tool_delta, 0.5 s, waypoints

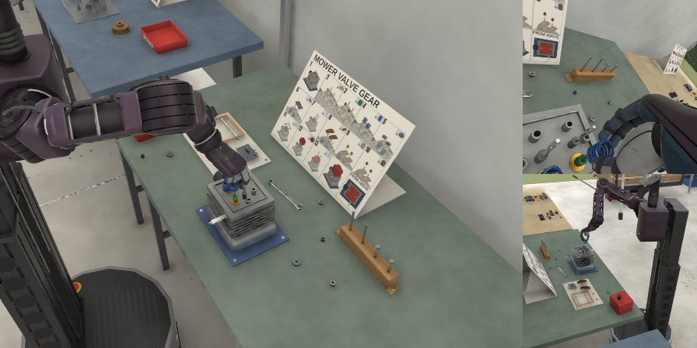R -58 877 866, 0 100 4, 89 1 -45, 16, tips 12 26 104, 20 53 105, 5 55 105, -8 36 47, -18 35 43. Base. Camera 1080, 1 70 71, 100 -1 0

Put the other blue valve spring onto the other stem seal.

R500502530502499500486t500508498i499495499m500497499r500500501l500500500 B500500500
